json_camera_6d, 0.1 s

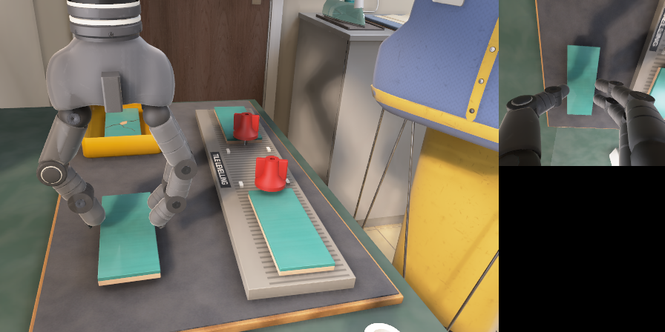R -131 41 463, -4 89 46, 96 -9 25, 44, tips 0 -34 177, 15 33 178, -15 32 178. Camera 318, 5 -89 -46
{"arm": {"position": [-0.131, 0.041, 0.463], "rotation": [-0.262, -0.452, 0.853, 0.964, -0.089, 0.249], "gripper": 0.044, "thumb": [0.000, -0.034, 0.177], "index": [0.015, 0.033, 0.178], "middle": [-0.015, 0.032, 0.178]}}

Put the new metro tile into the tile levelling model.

{"arm": {"position": [-0.131, 0.051, 0.469], "rotation": [-0.262, -0.452, 0.853, 0.964, -0.084, 0.251], "gripper": 0.044, "thumb": [0.000, -0.034, 0.177], "index": [0.015, 0.033, 0.178], "middle": [-0.015, 0.033, 0.178]}}
